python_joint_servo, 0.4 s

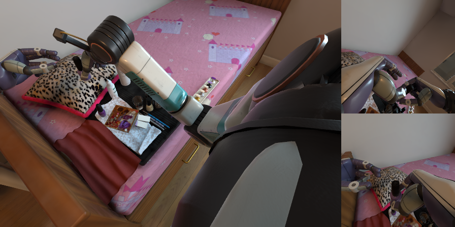R joints 25 21 -5 124 12 -90 69, 572 -214 287, 40 45 -80, 75 -67 0, 7, tips 15 28 123, 16 66 123, 7 33 70, -8 29 64, -17 31 57. L joints 72 9 -67 51 143 -52 -4, 610 -163 339, -59 -79 -15, -80 60 -2, 28, tips 15 -26 122, 24 -69 123, 6 -69 122, -9 -31 78, -18 -32 70. Torso joints 298. Camera 116 -58 614, 36 -47 -81, -79 -61 0
right.servo_j([0.443, 0.362, -0.083, 2.170, 0.214, -1.571, 1.197])
right.gripper.move(0.007)
right.move_thumb(0.015, 0.028, 0.123)
right.move_index(0.016, 0.066, 0.123)
right.move_middle(0.007, 0.033, 0.070)
right.move_ring(-0.008, 0.029, 0.064)
right.move_little(-0.017, 0.031, 0.057)
left.servo_j([1.257, 0.163, -1.163, 0.893, 2.496, -0.913, -0.072])
left.gripper.move(0.028)
left.move_thumb(0.015, -0.026, 0.122)
left.move_index(0.024, -0.069, 0.123)
left.move_middle(0.006, -0.069, 0.122)
left.move_ring(-0.009, -0.031, 0.078)
left.move_little(-0.018, -0.032, 0.070)
torso.move(0.298)

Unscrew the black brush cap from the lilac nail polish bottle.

right.servo_j([0.472, 0.365, -0.090, 2.160, 0.204, -1.600, 1.199])
right.gripper.move(0.000)
right.move_thumb(0.020, 0.052, 0.114)
right.move_index(0.019, 0.042, 0.116)
right.move_middle(0.007, 0.032, 0.070)
right.move_ring(-0.008, 0.029, 0.063)
right.move_little(-0.016, 0.031, 0.057)
left.servo_j([1.202, 0.147, -1.139, 0.957, 2.456, -0.828, -0.025])
left.move_middle(0.006, -0.070, 0.123)
left.move_ring(-0.008, -0.031, 0.078)
left.move_little(-0.018, -0.033, 0.071)
